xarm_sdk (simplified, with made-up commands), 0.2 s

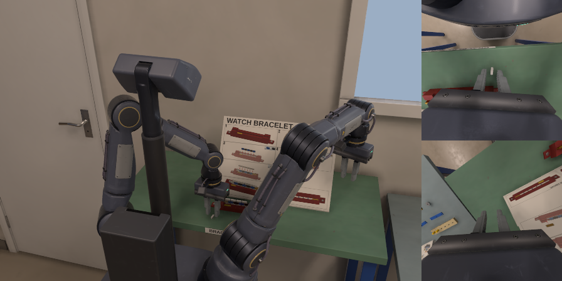R 383 -473 180, 0 0 -100, 41 91 0, 23. L 282 -40 25, 0 0 -100, 15 99 0, 23. Base. Camera -766 -379 887, 84 27 -47, 29 -96 -3
right.set_servo_cartesian([382.9, -473.3, 180.0, 179.8, 0.2, 155.9])
right.set_gripper_position(176)
left.set_servo_cartesian([282.0, -40.3, 24.6, 179.8, 0.0, 171.5])
left.set_gripper_position(182)
base.move(0.0, 0.0, 0.0)

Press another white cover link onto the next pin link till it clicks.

right.set_servo_cartesian([382.7, -473.1, 180.2, 179.9, 0.2, 155.9])
left.set_servo_cartesian([282.3, -40.5, 16.4, 179.8, 0.0, 171.5])
